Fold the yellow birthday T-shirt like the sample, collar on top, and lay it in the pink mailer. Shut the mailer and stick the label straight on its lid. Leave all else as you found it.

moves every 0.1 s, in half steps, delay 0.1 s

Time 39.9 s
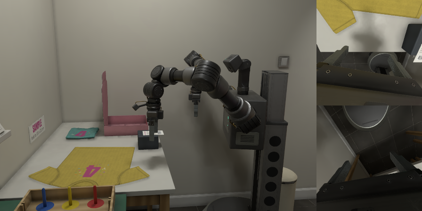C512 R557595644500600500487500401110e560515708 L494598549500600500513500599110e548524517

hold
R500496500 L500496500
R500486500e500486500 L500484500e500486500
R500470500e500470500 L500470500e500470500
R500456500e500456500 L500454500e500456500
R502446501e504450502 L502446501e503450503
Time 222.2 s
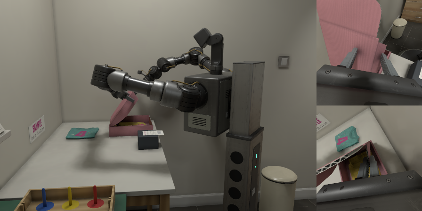C512 R456575706429571497510513599006e566510714 L457572656559553561549537421064e440527548

R482498510 L482500516 B490500500
R485498509 L485502513 B492500500
R489498506 L489502510 B494500500
R489500504 L491502509 B495500500
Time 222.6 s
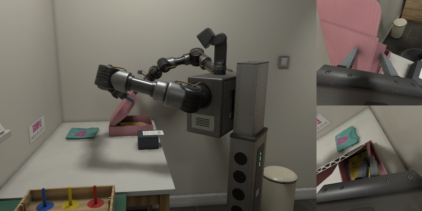C512 R456575706429571497510513599006e566511711 L457571656559553561549537421063e443527549

R493500501 L495502506
hold
L498502504
hold
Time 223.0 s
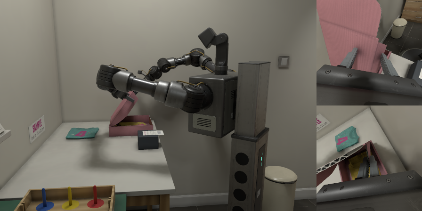C512 R456575706429571497510513599006e567511710 L457571656559553561549537421064e444528549

hold
hold
R500500500502494501500 L502504505504494502500
R501502503505490502500 L506508507506490501500
R502504505508486501500 L507510508508488501500
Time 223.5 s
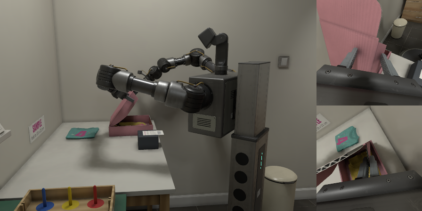C512 R456576707429571497509513599006e567511711 L457572656558552562550537422063e444528549

R504504506508486501500 L507510510508488501500
R504504506507486503500 L508508510508488501500
R506504507507486503500 L509508509507486499500
R506504505507486503500 L509508509507486499500
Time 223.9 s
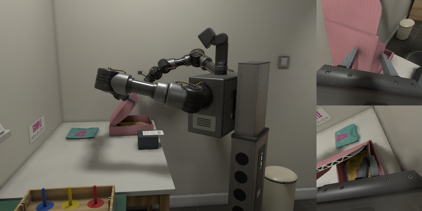C512 R457577708428570494499507600006e568513712 L459573657552549569556541428063e442532544

R505504504507486503500 L507506508509488500500
R502502501505490502500 L504504506506492501500
hold
hold
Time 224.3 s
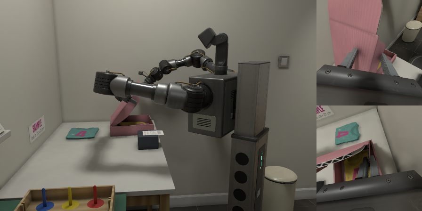C512 R458577709428569492492503600007e569513713 L460574658548547574561544434063e442534542

hold
R507508499498496504500 L508510506500496504500
R513518499498494505500e521526522 L516520507500494509500
R519524502496496509500e528538530 L523524508499494513500
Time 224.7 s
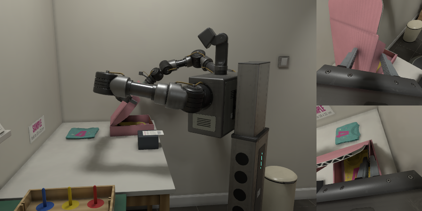C512 R458578709427568491490503599007e570514714 L461575659546548575561544434063e442534542

R517524501498498510500e529536528 L521522507500498515500
R517524501497498512500 L519522506500500515500
R515524500497498512500 L517522506500500515500
R515526500497500512500 L517524506498498514500
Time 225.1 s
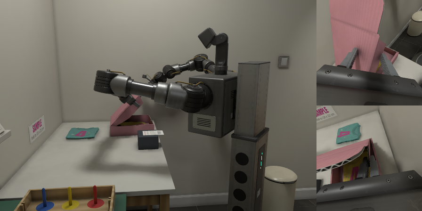C512 R462584710422561489489504599006e577522720 L465580660539553575557550435064e442532544

R513526499499500513500 L516524507497498516500
R513526499497498512500 L516524507497500516500
R513526499497498512500 L515524507500500515500
R513528501497498512500 L515524505500500515500
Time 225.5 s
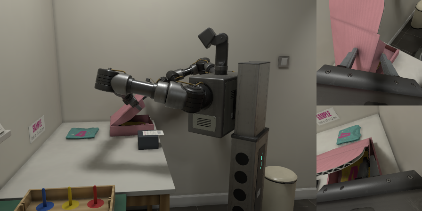C512 R465589711417555488489504599007e582529724 L468585661533558574551555434064e443531547

R512526499498500510500 L514524504498500514500
R507516499499500506500 L509516504500500511500
hold
hold
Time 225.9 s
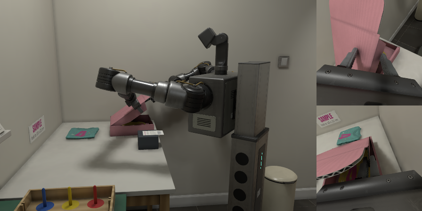C512 R466592711414550488489505599006e584533726 L470588661529561574547558433064e443530548

hold
R499500497
R501504498499498502500 L504504502499500502500
R505512498499498506500 L505512502499500506500
R507518499499500508500 L509518504500500509500
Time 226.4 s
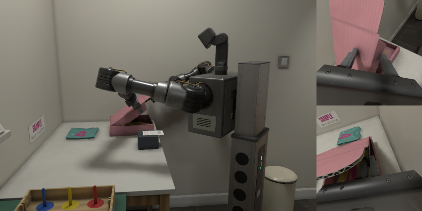C512 R466592711414550488488505599006e584534726 L470588661529562573547558433064e443530549

R507520499499500508500 L509520504500500511500e504494515
R507520499499500508500 L509520504500500511500
R507520499499498508500 L508520501499500513500
R505520498500498509500 L508520501499498513500
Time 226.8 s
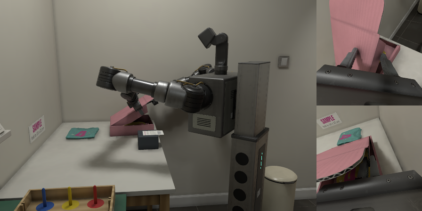C512 R468597712411544487488505599007e587540728 L472592661524564573542561433063e444529552

R504520500500500509500 L507520503500500511500
R503516499499500508500 L507516503499500508500
R503508499 L504510502
hold
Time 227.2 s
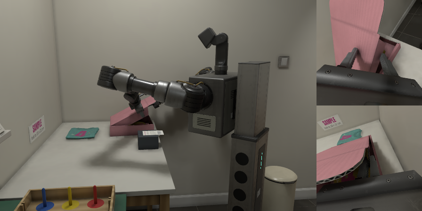C512 R469600712409540487488505599006e588544728 L473595662519567572538562432064e444529554

hold
hold
R499498497500500500539 L503502499500500500508
L503504497
L502504495
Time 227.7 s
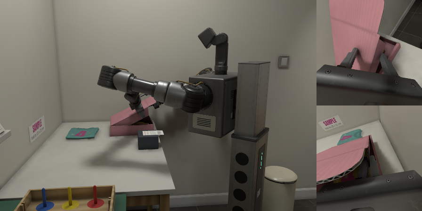C512 R469601712409539487488505599010e588545728 L473596661519567572538562432064e445529554

L502504495
L502502495
L502502495
L502502495
